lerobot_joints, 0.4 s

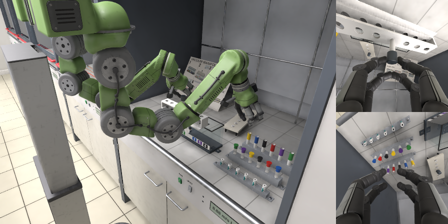R joints 20 -3 61 79 121 147 31, 544 -367 266, 40 -14 -91, 34 94 0, 23, tips 18 -20 147, 18 19 147, -18 19 147, -18 -19 147. L joints -51 -8 64 75 81 143 85, 482 -43 279, 62 25 -74, -39 92 -1, 17, tips 19 16 146, 18 -17 146, -18 -5 142, -18 5 142. Torso joints 836. Base. Camera -170 -800 695, 53 72 -46, 80 -60 -1
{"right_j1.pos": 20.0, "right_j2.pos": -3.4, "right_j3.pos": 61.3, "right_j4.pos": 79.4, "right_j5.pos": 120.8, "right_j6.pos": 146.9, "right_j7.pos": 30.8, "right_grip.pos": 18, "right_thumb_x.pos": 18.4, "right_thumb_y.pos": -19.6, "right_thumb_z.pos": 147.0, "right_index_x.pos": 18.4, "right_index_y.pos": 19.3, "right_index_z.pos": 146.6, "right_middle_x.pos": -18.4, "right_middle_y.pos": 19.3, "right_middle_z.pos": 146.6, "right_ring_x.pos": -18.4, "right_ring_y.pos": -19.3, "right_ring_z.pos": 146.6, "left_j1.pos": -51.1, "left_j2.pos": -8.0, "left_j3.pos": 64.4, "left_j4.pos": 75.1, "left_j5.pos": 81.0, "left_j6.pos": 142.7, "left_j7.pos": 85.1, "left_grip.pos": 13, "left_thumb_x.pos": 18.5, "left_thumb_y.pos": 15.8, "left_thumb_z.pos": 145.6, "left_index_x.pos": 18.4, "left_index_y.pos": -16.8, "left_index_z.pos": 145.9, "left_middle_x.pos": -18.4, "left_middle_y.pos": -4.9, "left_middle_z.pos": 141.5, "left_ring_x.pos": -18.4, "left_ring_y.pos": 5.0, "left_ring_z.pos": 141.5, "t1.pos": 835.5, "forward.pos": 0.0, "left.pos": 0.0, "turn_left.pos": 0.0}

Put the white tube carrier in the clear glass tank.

{"right_j1.pos": 20.1, "right_j2.pos": -3.0, "right_j3.pos": 60.6, "right_j4.pos": 80.0, "right_j5.pos": 120.5, "right_j6.pos": 147.3, "right_j7.pos": 30.4, "right_grip.pos": 18, "right_thumb_x.pos": 18.4, "right_thumb_y.pos": -19.5, "right_thumb_z.pos": 147.1, "right_index_x.pos": 18.4, "right_index_y.pos": 19.6, "right_index_z.pos": 146.7, "right_middle_x.pos": -18.4, "right_middle_y.pos": 19.6, "right_middle_z.pos": 146.7, "right_ring_x.pos": -18.4, "right_ring_y.pos": -19.6, "right_ring_z.pos": 146.7, "left_j1.pos": -43.9, "left_j2.pos": -1.4, "left_j3.pos": 59.7, "left_j4.pos": 73.9, "left_j5.pos": 93.2, "left_j6.pos": 134.4, "left_j7.pos": 88.7, "left_grip.pos": 1, "left_thumb_x.pos": 18.4, "left_thumb_y.pos": -9.7, "left_thumb_z.pos": 132.6, "left_index_x.pos": 18.4, "left_index_y.pos": 18.7, "left_index_z.pos": 126.0, "left_middle_x.pos": -18.4, "left_middle_y.pos": 18.0, "left_middle_z.pos": 127.4, "left_ring_x.pos": -18.4, "left_ring_y.pos": -18.0, "left_ring_z.pos": 127.4, "t1.pos": 836.1, "forward.pos": 0.1, "left.pos": 0.0, "turn_left.pos": 0.0}
